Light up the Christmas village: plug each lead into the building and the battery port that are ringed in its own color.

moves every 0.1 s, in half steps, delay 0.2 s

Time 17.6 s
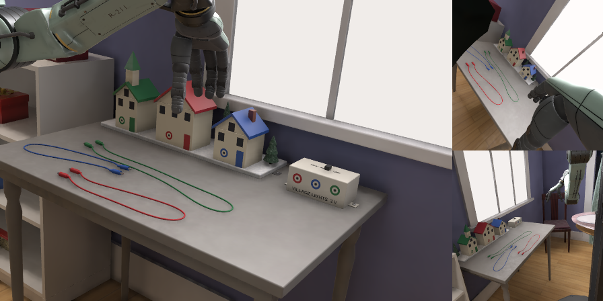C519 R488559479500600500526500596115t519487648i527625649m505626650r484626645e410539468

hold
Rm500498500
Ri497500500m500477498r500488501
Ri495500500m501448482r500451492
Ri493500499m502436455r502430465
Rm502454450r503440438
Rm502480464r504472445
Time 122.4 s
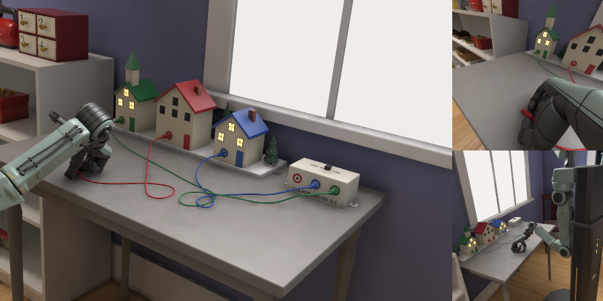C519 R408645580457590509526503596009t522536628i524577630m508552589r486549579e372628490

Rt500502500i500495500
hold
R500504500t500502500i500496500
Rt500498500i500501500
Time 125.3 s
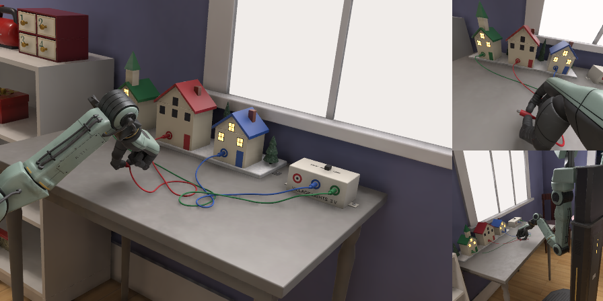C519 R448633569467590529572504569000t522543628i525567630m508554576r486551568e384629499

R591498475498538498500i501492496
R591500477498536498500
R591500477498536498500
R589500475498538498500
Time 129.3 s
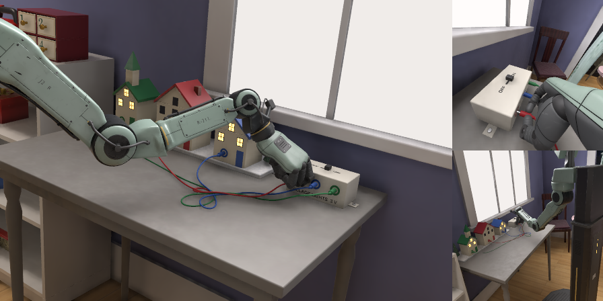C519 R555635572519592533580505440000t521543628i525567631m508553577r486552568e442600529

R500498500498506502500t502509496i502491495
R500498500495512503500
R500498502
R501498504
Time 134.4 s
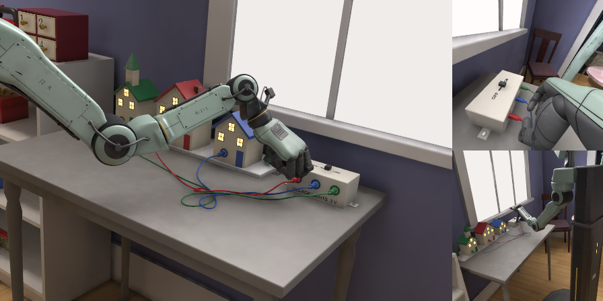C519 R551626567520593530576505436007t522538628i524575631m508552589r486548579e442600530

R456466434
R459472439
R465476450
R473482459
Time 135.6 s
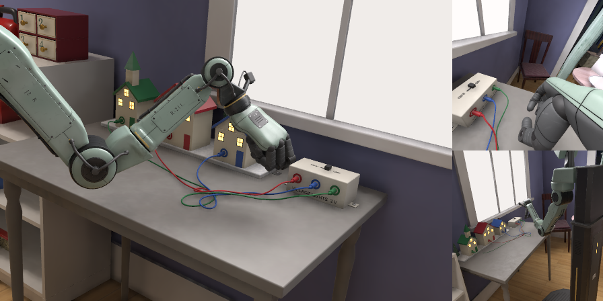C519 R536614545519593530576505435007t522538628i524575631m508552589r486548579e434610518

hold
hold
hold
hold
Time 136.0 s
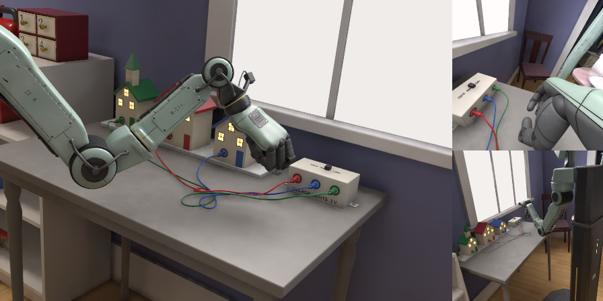C519 R536614545519593530576505435007t522538628i524575631m508552589r486548579e434610518

hold
hold
hold
hold
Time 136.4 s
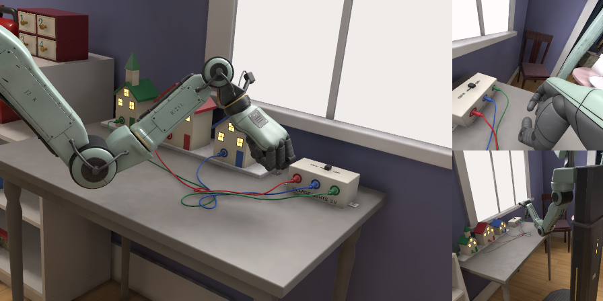C519 R536614545519593530576505435007t522538628i524575631m508552589r486548579e434610518

done
